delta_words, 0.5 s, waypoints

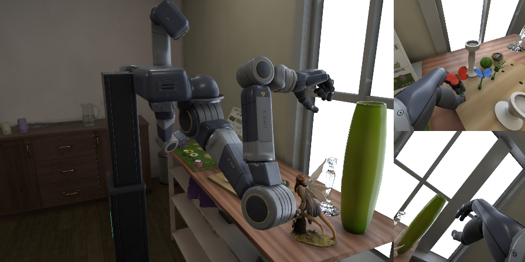R 333 125 767, 60 77 23, 71 -64 28, 30, tips 14 24 125, 24 69 125, 7 69 125, -10 40 66, -22 39 60. L 205 555 1477, 14 86 -49, -96 0 -28, 4, tips 14 -36 124, 24 -55 125, 6 -56 126, -10 -42 56, -22 -42 51. Base. Camera 638, 0 25 97, 100 2 0

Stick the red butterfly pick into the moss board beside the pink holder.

R left 1 up 1 away 3 tipaway 0 close 1t500501500i500500500m500500500r500501499l500500500 L left 1 down 1 away 1 tipaway 0 close 4t502488496i498506498m499508496r500500499l500500500 B500570500
